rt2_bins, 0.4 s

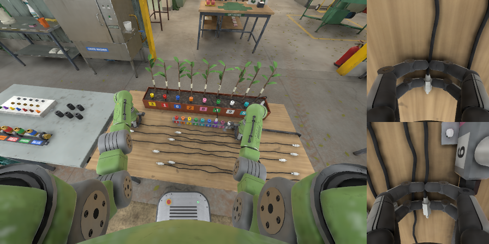R 501 -369 796, 0 1 -100, 99 -15 0, 0, tips 19 -12 129, 18 3 129, -18 9 127, -18 -15 129. L 599 334 796, 0 0 -100, -99 13 0, 0, tips 18 9 129, 18 -7 129, -18 -13 129, -18 13 129. Base. Head 0 55. Camera 102 0 1526, 58 0 -82, 0 -100 0

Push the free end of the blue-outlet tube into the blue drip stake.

0 129 128 139 128 128 128 255 128 128 128 128 128 128 128 128 128 128 128 128 129 128 139 128 128 128 254 128 120 120 128 138 114 128 139 116 128 117 116 128 128 128 128 128
